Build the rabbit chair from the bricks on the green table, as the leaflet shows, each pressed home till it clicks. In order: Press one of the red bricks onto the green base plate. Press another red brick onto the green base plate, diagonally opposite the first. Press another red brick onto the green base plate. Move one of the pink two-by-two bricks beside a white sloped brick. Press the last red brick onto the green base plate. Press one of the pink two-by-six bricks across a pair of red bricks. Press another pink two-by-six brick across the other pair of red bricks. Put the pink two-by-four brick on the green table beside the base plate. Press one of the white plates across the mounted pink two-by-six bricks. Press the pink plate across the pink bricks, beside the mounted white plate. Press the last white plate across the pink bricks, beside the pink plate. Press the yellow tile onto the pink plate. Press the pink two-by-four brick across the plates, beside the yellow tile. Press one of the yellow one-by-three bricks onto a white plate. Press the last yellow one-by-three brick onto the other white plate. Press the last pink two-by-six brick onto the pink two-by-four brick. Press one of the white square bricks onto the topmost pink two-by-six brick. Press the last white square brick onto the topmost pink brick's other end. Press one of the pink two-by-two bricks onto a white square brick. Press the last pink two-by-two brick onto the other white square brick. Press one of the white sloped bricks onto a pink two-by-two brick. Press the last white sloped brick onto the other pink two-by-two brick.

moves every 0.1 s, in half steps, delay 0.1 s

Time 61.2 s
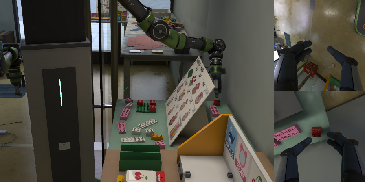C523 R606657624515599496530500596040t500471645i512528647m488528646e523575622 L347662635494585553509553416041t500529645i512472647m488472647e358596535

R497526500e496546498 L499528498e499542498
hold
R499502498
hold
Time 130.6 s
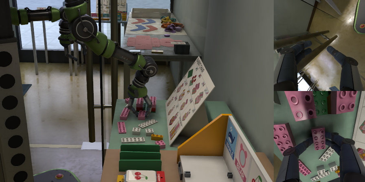C523 R508668581520598497597479487025t500478644i512520646m488520646e446562556 L423621665549585521422553467041t500529645i512472647m488472647e330557625

hold
hold
Rt500517494i500485495m500485495
Rt500501500i500499500m500499500
Rt500499500i500501500m500501500
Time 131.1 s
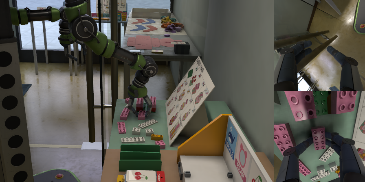C523 R508668581521598497597479487025t500478644i512520646m488520646e446562556 L422621665549585521422553467041t500529645i512472647m488472647e330557625

Rt500497500i500502500m500502500
Rt500496500i500503500m500503500
Rt500495500
Ri500502499m500502499
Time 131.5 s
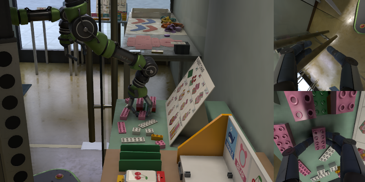C523 R508668581521598497597479487030t500476644i512524647m488524647e446562556 L422621665549585521422553467041t500529645i512472647m488472647e330557625

Rt500495501
Rt500495501m500501500
Rt500494501
hold
Rt500494501
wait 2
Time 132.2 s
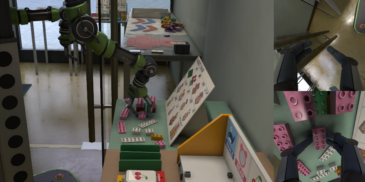C523 R508667581521598497597479487036t500473644i512526646m488526647e446562556 L423621665549585521422553467041t500529645i512472647m488472647e330557625

R496496498t500495502
R496488498
R495476497t500495502
R497464497t500498501
R495454486501498504500t500493500i500510501m500510500
